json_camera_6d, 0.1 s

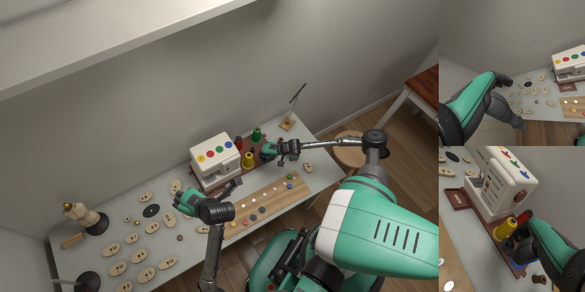R 239 70 1512, -6 53 85, -86 -46 23, 7, tips 14 34 124, 16 66 125, 7 45 63, -10 42 57, -22 41 52. L -68 192 913, 4 48 88, 79 52 -32, 96, tips 15 12 123, 21 -106 124, 4 -106 125, -13 -107 122, -28 -104 102. Base. Camera 1507, -4 -48 -88
{"right": {"position": [0.239, 0.070, 1.512], "rotation": [-0.512, 0.713, -0.480, -0.857, -0.460, 0.231], "gripper": 0.007, "thumb": [0.014, 0.034, 0.124], "index": [0.016, 0.066, 0.125], "middle": [0.007, 0.045, 0.063], "ring": [-0.010, 0.042, 0.057], "little": [-0.022, 0.041, 0.052]}, "left": {"position": [-0.068, 0.192, 0.913], "rotation": [0.611, -0.705, 0.360, 0.791, 0.523, -0.318], "gripper": 0.096, "thumb": [0.015, 0.012, 0.123], "index": [0.021, -0.106, 0.124], "middle": [0.004, -0.106, 0.125], "ring": [-0.013, -0.107, 0.122], "little": [-0.028, -0.104, 0.102]}, "base": [0.000, 0.000, 0.000]}

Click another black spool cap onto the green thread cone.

{"right": {"position": [0.230, 0.019, 1.512], "rotation": [-0.442, 0.774, -0.454, -0.896, -0.398, 0.195], "gripper": 0.000, "thumb": [0.019, 0.064, 0.109], "index": [0.020, 0.036, 0.112], "middle": [0.007, 0.045, 0.063], "ring": [-0.010, 0.042, 0.057], "little": [-0.021, 0.041, 0.051]}, "left": {"position": [-0.069, 0.192, 0.913], "rotation": [0.611, -0.705, 0.360, 0.791, 0.523, -0.319], "gripper": 0.096, "thumb": [0.015, 0.012, 0.123], "index": [0.021, -0.106, 0.124], "middle": [0.004, -0.106, 0.125], "ring": [-0.013, -0.107, 0.122], "little": [-0.028, -0.104, 0.102]}, "base": [0.000, 0.000, 0.000]}
